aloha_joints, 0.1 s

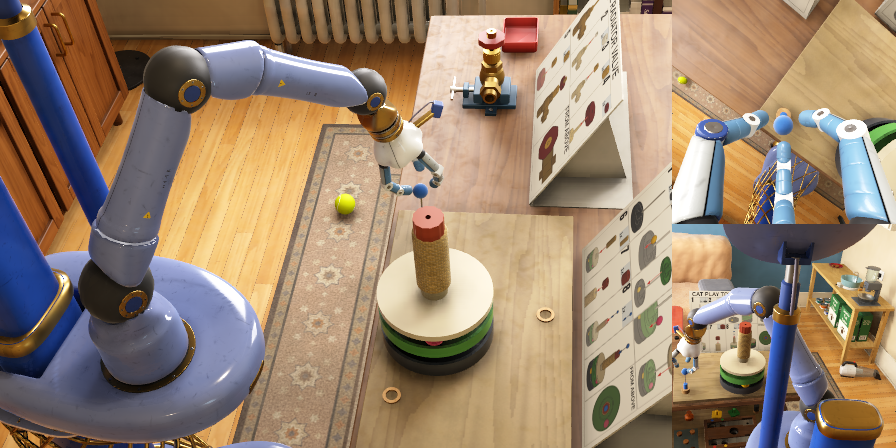R joints -59 30 -8 97 4 34 124, 382 446 150, 23 24 -94, 31 -94 -17, 40, tips 0 -28 146, 24 14 147, -25 14 147. Torso joints 529. Base. Camera 796 -711 1311, -32 62 -71, 93 33 -13
[-1.035, 0.522, -0.135, 1.700, 0.072, 0.593, 2.159, 0.28, 0.000, -0.028, 0.146, 0.024, 0.014, 0.147, -0.025, 0.014, 0.147, 0.529, 0.000, 0.000, 0.000]

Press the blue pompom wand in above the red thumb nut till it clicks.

[-1.030, 0.563, -0.126, 1.729, 0.077, 0.522, 2.158, 0.27, 0.000, -0.027, 0.147, 0.023, 0.013, 0.147, -0.023, 0.013, 0.147, 0.529, 0.000, 0.000, 0.000]
